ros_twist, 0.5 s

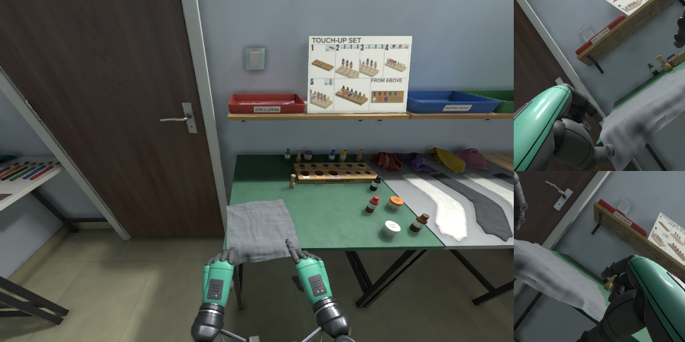R 415 -106 765, 73 20 -66, 64 17 75, 66, tips 15 -9 124, 16 102 125, 6 43 74, -10 40 66, -21 39 60. L 418 77 763, 79 -7 -61, -61 5 -79, 21, tips 15 -22 124, 15 -72 125, 6 -43 75, -10 -40 66, -22 -39 60. Base. Head 0 28. Camera 154 0 1295, 81 0 -59, 0 -100 0

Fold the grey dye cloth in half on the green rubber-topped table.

right_twist: {linear: {x: 0.005, y: -0.001, z: -0.003}, angular: {x: 0.00, y: -0.03, z: 0.01}}
right_gripper: {position: 0.062}
right_thumb: {thumb_x: 0.000, thumb_y: 0.005, thumb_z: 0.000}
right_index: {index_x: 0.000, index_y: -0.008, index_z: 0.000}
right_middle: {middle_x: 0.000, middle_y: 0.000, middle_z: 0.000}
right_ring: {ring_x: 0.000, ring_y: 0.000, ring_z: 0.000}
right_little: {little_x: 0.000, little_y: 0.000, little_z: 0.000}
left_twist: {linear: {x: 0.002, y: -0.009, z: -0.020}, angular: {x: 0.00, y: -0.02, z: 0.00}}
left_gripper: {position: 0.030}
left_thumb: {thumb_x: 0.002, thumb_y: 0.017, thumb_z: 0.000}
left_index: {index_x: 0.000, index_y: -0.016, index_z: 0.000}
left_middle: {middle_x: 0.000, middle_y: 0.000, middle_z: 0.000}
left_ring: {ring_x: 0.000, ring_y: 0.000, ring_z: 0.000}
left_little: {little_x: 0.000, little_y: 0.000, little_z: 0.000}
cmd_vel: {linear: {x: 0.000, y: 0.000}, angular: {z: 0.000}}
head: {pan: 0.00, tilt: 0.00}
